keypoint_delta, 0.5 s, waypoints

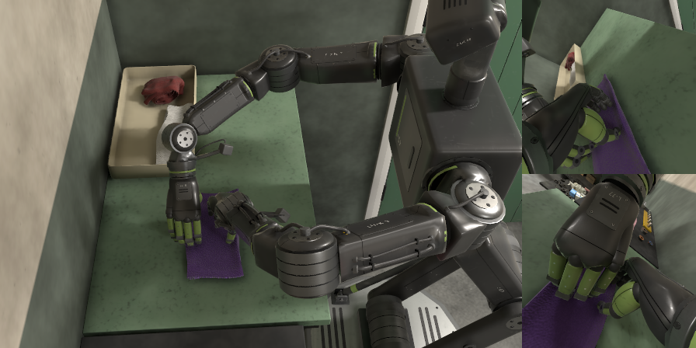R -151 1074 811, 4 100 -2, 6 -2 -100, 46, tips 15 17 125, 21 77 125, 4 77 125, -13 78 122, -28 80 109. L -74 1073 813, -17 99 1, 6 2 -100, 46, tips 15 -16 124, 21 -77 125, 4 -77 125, -13 -78 122, -28 -80 110. Base. Camera 1959, 0 74 68, 100 0 0

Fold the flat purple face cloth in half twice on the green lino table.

R501512500500500499500500499t500500500i500501500m499500501r500499500l500499500 L501512500499501497499501506t500500500i500499500m500501500r500501500l500500500 B500500500
